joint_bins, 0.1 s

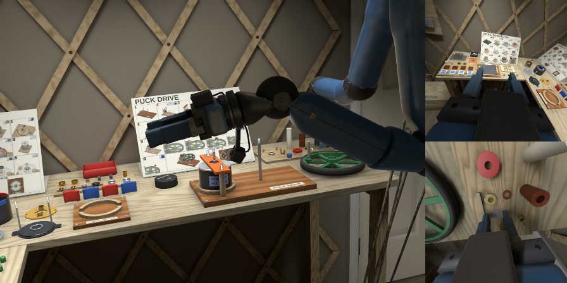R joints 61 24 65 0 -89 -98, 320 -651 35, 0 0 -100, 60 -80 0, 29. L joints 25 -17 137 0 -42 0, 481 402 344, 89 41 -20, 42 -91 0, 56. Torso joints 796. Base. Camera 118 1093 531, 34 -91 -26, -94 -33 -7

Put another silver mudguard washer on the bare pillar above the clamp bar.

128 128 126 128 129 128 79 128 128 128 128 128 128 152 128 128 128 128
